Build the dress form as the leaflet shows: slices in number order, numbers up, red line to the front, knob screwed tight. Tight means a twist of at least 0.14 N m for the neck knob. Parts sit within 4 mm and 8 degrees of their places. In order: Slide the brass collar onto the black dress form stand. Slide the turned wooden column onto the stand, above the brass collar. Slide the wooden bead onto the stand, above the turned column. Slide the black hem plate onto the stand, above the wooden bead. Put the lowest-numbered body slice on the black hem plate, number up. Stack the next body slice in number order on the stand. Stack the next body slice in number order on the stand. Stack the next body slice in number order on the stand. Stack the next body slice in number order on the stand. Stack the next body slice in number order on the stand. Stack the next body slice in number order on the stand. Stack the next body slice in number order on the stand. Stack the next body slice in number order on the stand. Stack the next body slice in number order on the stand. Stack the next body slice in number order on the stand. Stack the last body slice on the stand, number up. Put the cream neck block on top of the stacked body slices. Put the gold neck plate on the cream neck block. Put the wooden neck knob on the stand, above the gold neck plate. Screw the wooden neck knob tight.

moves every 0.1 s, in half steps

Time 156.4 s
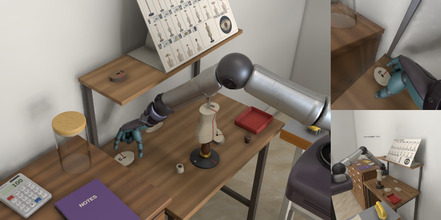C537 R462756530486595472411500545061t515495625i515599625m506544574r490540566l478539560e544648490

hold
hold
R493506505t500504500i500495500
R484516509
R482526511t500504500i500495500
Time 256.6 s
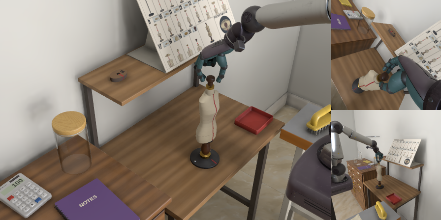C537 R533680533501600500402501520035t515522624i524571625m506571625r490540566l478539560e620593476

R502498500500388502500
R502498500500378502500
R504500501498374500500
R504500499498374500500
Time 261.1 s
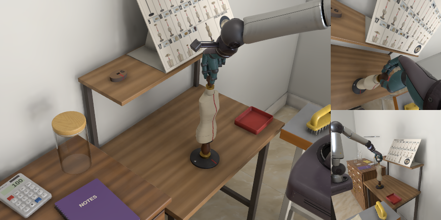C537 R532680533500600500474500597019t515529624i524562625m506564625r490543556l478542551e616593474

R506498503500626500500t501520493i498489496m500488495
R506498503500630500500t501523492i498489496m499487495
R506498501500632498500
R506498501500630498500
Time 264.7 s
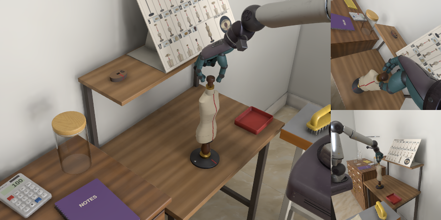C537 R533680533501600500401501512034t515522624i524571625m506571625r490540566l479539560e619593477

R502498498500384502500
R502498498500376502500
R504500501500374502500
R504500501498374500500
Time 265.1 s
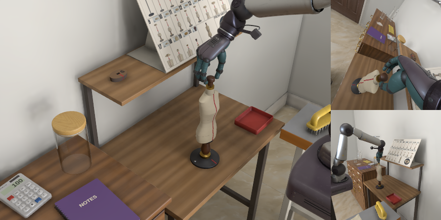C537 R533680533500600501413500450034t515522624i524571625m506571625r490540566l479539560e618597496

R506500501498376498500
R504500501500390498500
R504500501500412498500
R504500499500444498500
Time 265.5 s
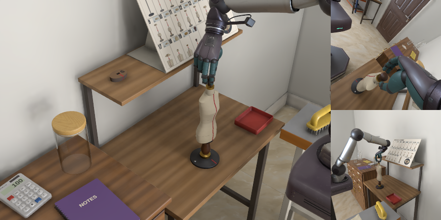C537 R533680533499600500468500405034t515522624i524571625m506571625r490540566l479539560e611607513

hold
hold
hold
hold
Rt500505500i500496500m500496500
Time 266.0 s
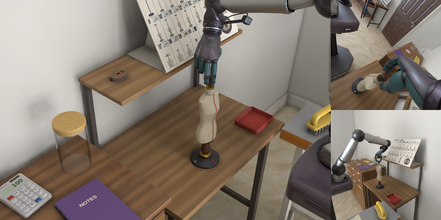C537 R533680533500600500475500403034t515522624i524571625m506571625r490540566l479539560e609608515

hold
Rt500505500m500496500
Rt500504500i500497500m500496500
Rt500499500i500497500m500496500
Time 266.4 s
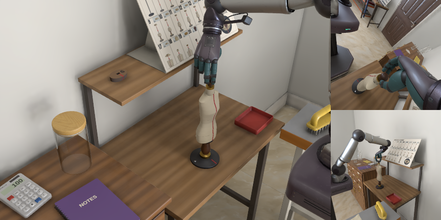C537 R533680533500600500475500403024t515527625i524567625m506566625r490540566l479539560e609608515

Rt500499500i500496501m500496501
Rm501500500
Ri500496500m500501500
Ri500493500
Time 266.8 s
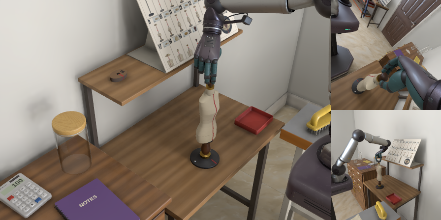C537 R533680533500600500475500403024t515525625i524563626m506566626r490540566l479539560e609608515

hold
Rt500508499i499496499m500496499l500500499
R502500500t501514497i498495497m500493498r500500497l501500497
R502500500500510500500
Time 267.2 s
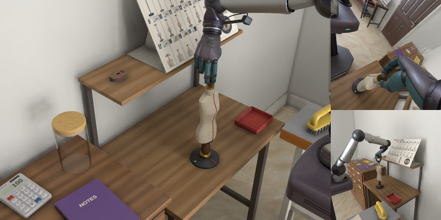C537 R533680533500600500475500403020t515528625i524562626m506564625r490540564l479539558e609608515

R500500498500532500500t501514496i498493497m500494498r500500497
R500498498500562500500t502516495i498491497m500493497r500500497l501500497
R500498498500594500500t502517495i498490497m500492497
R500500498502616502500r500500497
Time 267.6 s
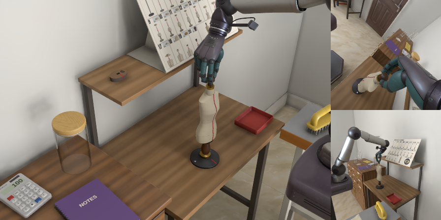C537 R533680533501600500438500421020t515528624i523561625m506564625r490540561l480539555e613604509

R500500500502628502500t501517495r500500497l500500498
R500500500502632502500i499491497l500500498
R500500502500632500500t502520494i499490497m499491497r500501497
R502498502500624502500t502519495i499491497m499492497l500501498
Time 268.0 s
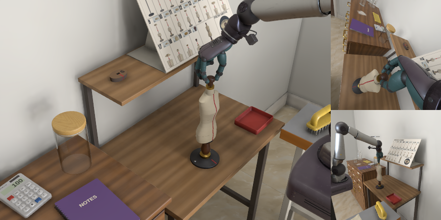C537 R533680533501600500402501480019t515528624i524561625m506564625r490540558l479539553e619595487

R502498502502606502500t502520494i498490497l500501499
R502500500502590500500t502518495i498491497r499501499
R502500502502580500500t501516495l500501499
R502500502500574500500r500501499
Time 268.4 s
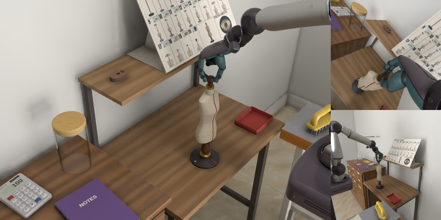C537 R532680533501600500410501544019t515529624i524561626m506564625r490541557l479541551e620592473

R504500501500570502500t501519494i498490496m500491496r500502499
R504500501500568502500t502522493i498489496m500490496l500501500
R504500501500568500500t502524492i498488496m500488495
R504500501500572500500
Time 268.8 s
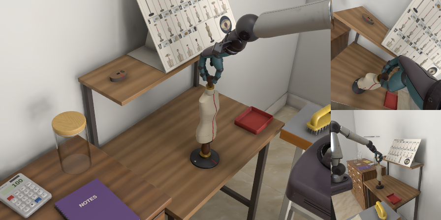C537 R532681533500600499435501576019t515529624i525561625m506564625r490543556l478542551e620592469

R504500503500578500500
R504498503502582500500
R504500503502594498500
R504500503500612498500
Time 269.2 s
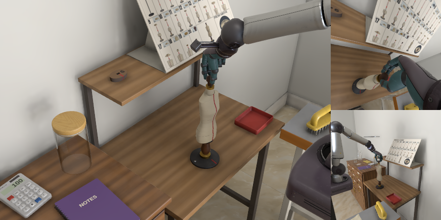C537 R532680533500600500482500598019t515529624i525561625m506564625r490543556l478542551e616593473

R506498503500626500500t502520493i497489496m499489495
R506500503500632500500t502523492i497488496m499488495
R506500501502632500500
R506500501500632498500t502524491
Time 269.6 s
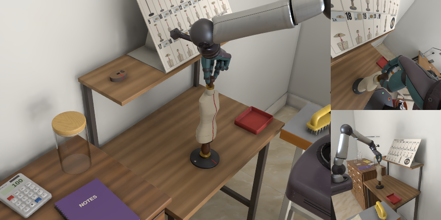C537 R532680534499600500557500582019t515529624i524561625m506563625r490543556l478542551e601597484

R506500499500634498500
R506500499498632498500
R507498497498618500500
R507498497498594500500
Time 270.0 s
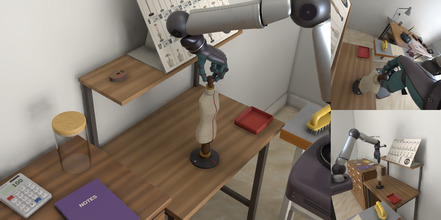C537 R533681534500600501598500519019t515529624i524561625m506563625r490543556l478542551e586604493

R507498497498562500500
hold
hold
hold
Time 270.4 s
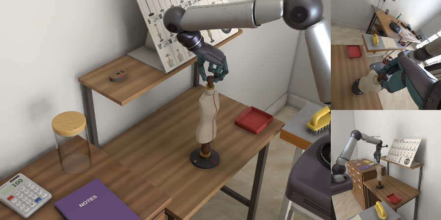C537 R533681534501600501600499500019t515528624i524560625m506563625r490543556l478542551e583607495

hold
R504498499500492502500t501517495i498493497m500493497
R504498499500482502500t500504499i500498499m500498499
R502498498500456502500t500499500i500502500m500502500e519488493
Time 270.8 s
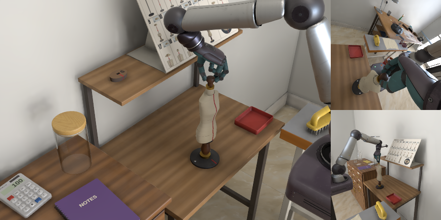C537 R533680534500600501600500506020t516527624i524561625m506563625r490543556l478542551e583607495

R502500498498430502500t500497500i500504500m500504500
R502500500498402500500t499494500i500509500m500507500r500500501l500500501
R502498500500386500500t499494500i500510500m500507501r500498504l501498503
R500498500500376500500t499496500i500507500r500499503l501497504
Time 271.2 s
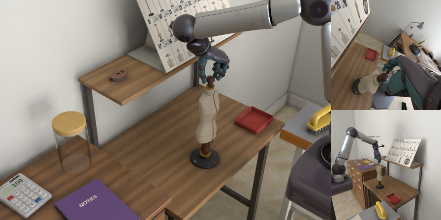C537 R533681534500600500580500559035t515521624i524571625m506570625r490542558l478541553e590602490

R500498498500374500500t499500500i499502500r500498506l501498506
R500498498500372500500m501500500
R500498498500372500500t500502500r500500504
R500498498500372502500r500500502l500500502
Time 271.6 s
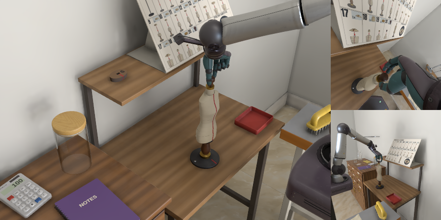C537 R533681534501600499516501599034t515522624i523571625m507571625r490541564l479539558e606595481

R503498496502376502500r500500502
R503496496502390502500r500500502
R503496496502404502500r500500502
R502496498500416502500
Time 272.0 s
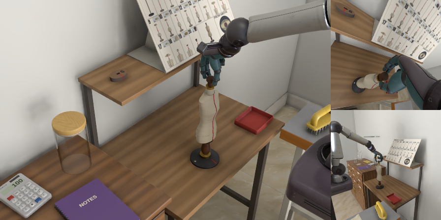C537 R533681533501600499459501591034t515522624i523571625m507571625r490541566l479539559e618592472

R502496500502424502500
R502496502501430504500
R502496502501432504500
R502498502500434502500
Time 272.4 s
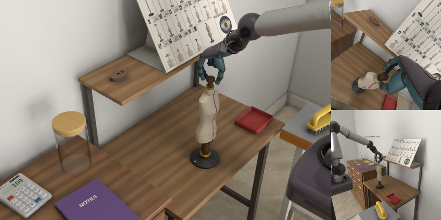C537 R533681533501600500420501561034t515522624i523571625m507571625r490541566l479539559e620592469

R502498502500430502500
R502498500500426502500e497502538
R500496500502422502500
R502496500502410502500
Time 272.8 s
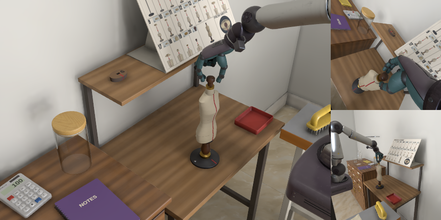C537 R533681533501600500402501520034t515522624i523571625m507571625r490541566l479539559e619593475

R502498500500392502500
R502500500500380502500
R502500500498374502500
R504500501500374500500
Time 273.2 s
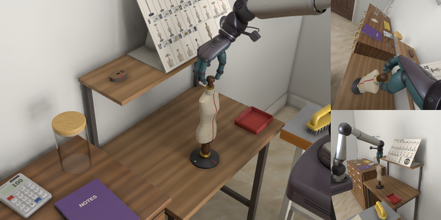C537 R532680533500600500413500451034t515522624i523571625m507571625r490541566l479539559e617596493

R506500499500374500500
R506500499500388498500
R506500501498408498500
R504500501500438498500
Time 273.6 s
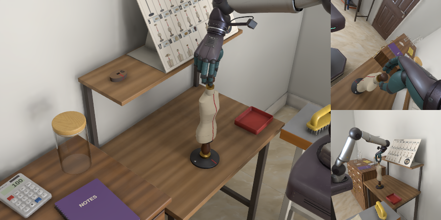C537 R533680533499600500460500408034t515522624i523571625m507571625r490541566l479539559e611605510

R502500500500468498500
hold
hold
hold
Rt500505500i500495500m500495500
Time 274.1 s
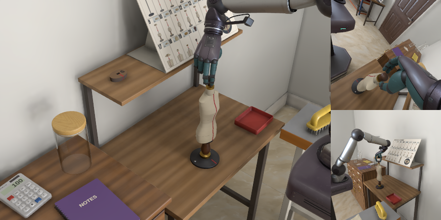C537 R533680533500600500468500405034t515522624i523571625m507571625r490541566l479539559e609607513

hold
Ri500495500m500495500
Rt500504500i500495500m500495500
Rt500499500i500495500m500495500
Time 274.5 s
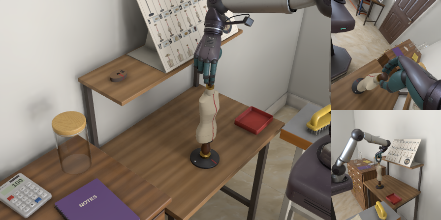C537 R533681533500600500468500405024t515527624i523565625m507565626r490541566l479539559e609607514

Ri500495500m500499500
Rt500503499i500499500m500498499
Rt501518496i499494498m499493497r500500498l500500499
Rt502526492i498489496m499488495r500500497l501500497
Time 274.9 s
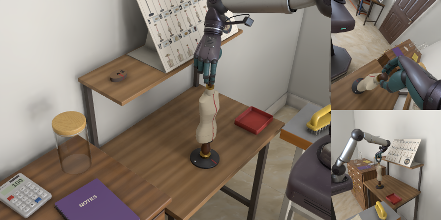C537 R533681533500600500468500405020t515528624i523563625m506564625r490541565l478539559e609607513

Rm499488495
R502498498500506500500t502524492i498487496m499486495r500500497
R502498498500528500500m499486494r500500497l501501498
R500498498500556500500t503525491i498487495m500486494l500500498
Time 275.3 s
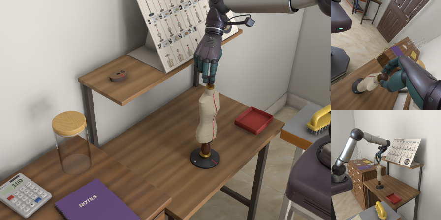C537 R533680533500600500460500408019t515528624i523562625m505563625r490540562l479540555e610606513

R500500498500588502500t503526491r500500497l500500498
R500500498500610502500t503527490l500500498
R500500498500622500500t503528490m499486494r500500497l500501498
R500500500500626500500t503530488i498486495m499485493l500501498
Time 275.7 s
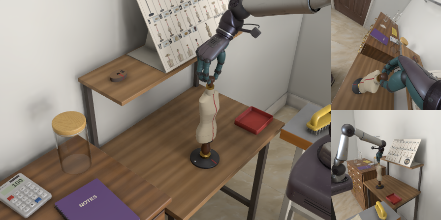C537 R533681533501600500412500452019t515529624i523562625m506563625r490540559l479540553e616598498

R500500500502628500500t504533486i498484494m499483492r500501498
R502500500502624502500l500501499
R502498500502608502500r499501499l500501499
R502500500502590502500r499501499
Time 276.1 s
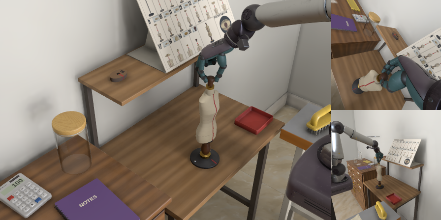C537 R533681533500600500402500522018t515529624i524561625m506563625r490541557l478541551e619593477

R502500500500578500500
R502500500500572500500
R502500500500570500500t503532487r500501499
R502500500500568500500
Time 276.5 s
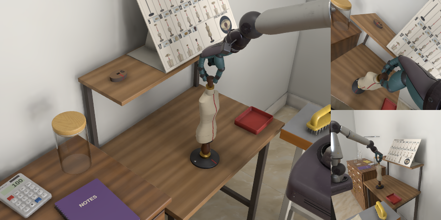C537 R532681533500600500421500562018t515529624i524561625m506563625r490542556l478541551e620592470

R502500500500566500500
R502500500500570500500
R504500501500576500500
R504500503502580500500
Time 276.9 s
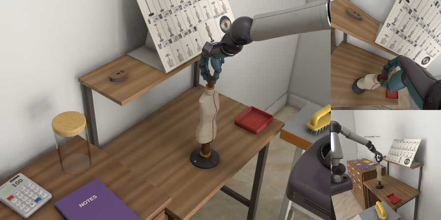C537 R532681533500600499454501589018t515529624i524562625m506563625r490542556l478541551e619592470

R504500503502594500500
R504500503500610500500
R504498503500622500500
R506498503500628498500
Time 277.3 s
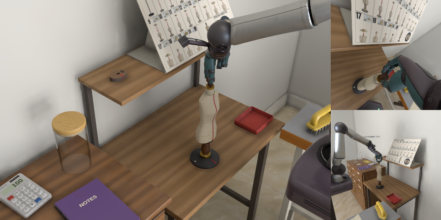C537 R532681533499600500518501598018t510530624i525560625m507564626r490542556l478541551e610594478

R508500501500630498500t508532486i497486494m499481491
R508500499500630498500t512532487i497487495
R508498499500616498500
R509498497498594498500t517532487
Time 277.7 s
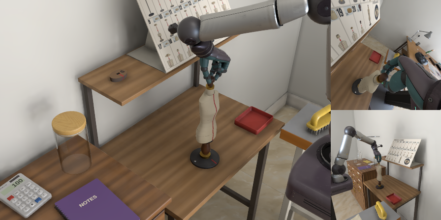C537 R533681534500600501575500566016t506530623i525559625m507563625r490542556l478541551e594600488

R504498499498562500500
Rt519533486i496485494m498486493
R499498504500512502500
Rt520532486i496483493m499488495
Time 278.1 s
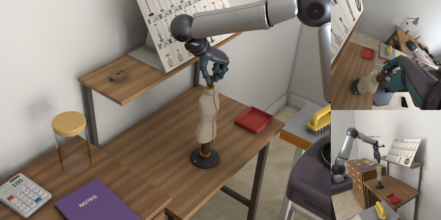C537 R533681533501600501590499543013t506532623i525561625m505558623r490542556l478541551e588602490

hold
Rt516529489i496483493m500491496
Rt509513497i498492498m500496498
R499496506t499500500i500501500m499501500
R499494506t500498500i500503500m500503500
R499490504t501496500i500505500m500505500
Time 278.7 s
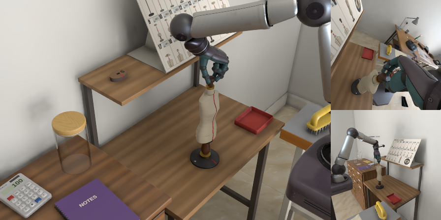C537 R533680533501600501590499543018t505529623i525563625m505561624r490542556l478541551e588602490

R500478502t505488500i500513500m500514500r500498502l500499502
R502462500t507474500i499523500m500528500r500498506l501498505
R509446494500496502500t508476501i499522500m501525501r500500505l500499504
R521436487500490502500t505485501r500500503
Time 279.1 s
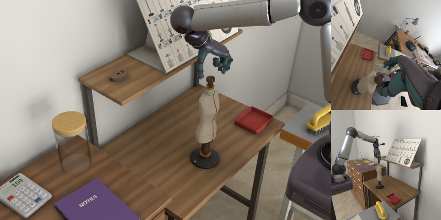C537 R533674533500600500590500544067t513505624i525587626m506588625r490541561l478540555e590601489

R542438471500478500500t503496501i499505500r500500502l500500502
R563446455500468500500t501501500r500500502
R580460441500460500500r500500502
R587470436500456500500r500500502l500500502
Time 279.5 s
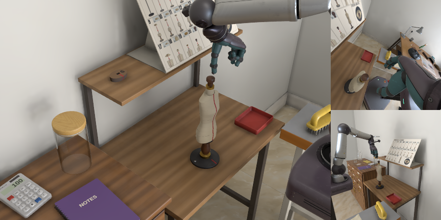C537 R542665526500600500581500558070t515504624i524589626m506590625r490541563l478540557e603595480

R584484440500456500500r500500502
R577492445498460498500r500500502
R561498456498468498500l501500501
R546498468500476500500r500499501
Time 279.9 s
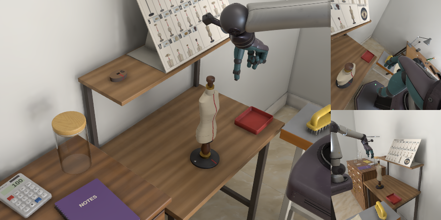C537 R556663515500600500563500578070t515505624i524589626m506590625r490541565l478540559e621592466

R528500481500486500500
R516500491
hold
hold
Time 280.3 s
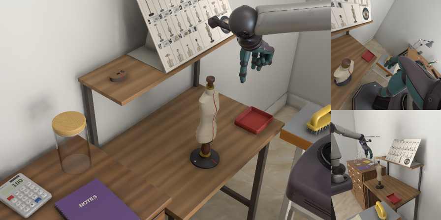C537 R559663513500600500560500580070t515505624i524589626m506590625r490540566l479540559e626592463

hold
hold
R502498502
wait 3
R504500501500498500500
hold
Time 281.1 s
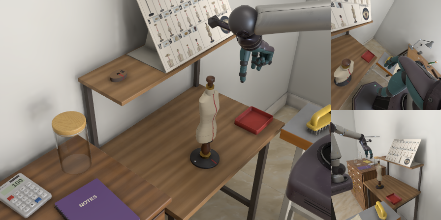C537 R559663514500600500559500580070t515505624i524589626m506590625r490540566l479540559e626592463

hold
hold
hold
hold
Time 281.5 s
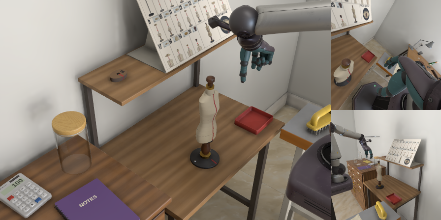C537 R559663514500600500559500581070t515505624i524589626m506590625r490540566l479540559e627592462

hold
hold
hold
hold
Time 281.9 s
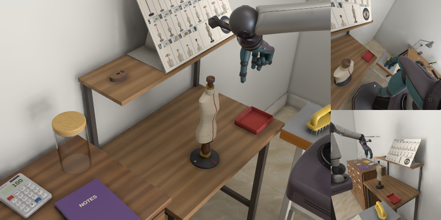C537 R559663514500600500559500581070t515505624i524589626m506590625r490540566l479540559e627592462

done
